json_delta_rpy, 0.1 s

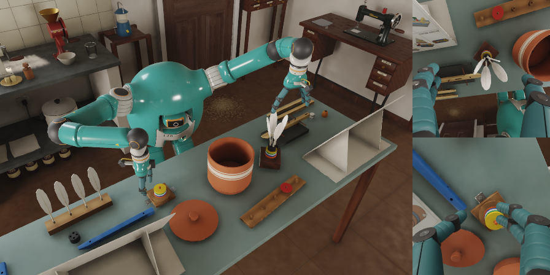R 484 -240 98, -1 0 -100, -92 40 1, 46, tips 0 -32 145, 12 31 146, -12 32 146. L 505 352 317, -1 0 -100, 0 -100 0, 126, tips 0 75 145, 12 -74 147, -12 -74 147. Base. Camera 1309 -354 1007, -70 31 -64, 40 92 0

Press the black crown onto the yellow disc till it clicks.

{"right": {"position": {"x": 4.4, "y": -22.8, "z": -0.9}, "rotation": {"roll": -0.3, "pitch": -0.4, "yaw": -2.9}, "grip": 0.38}}
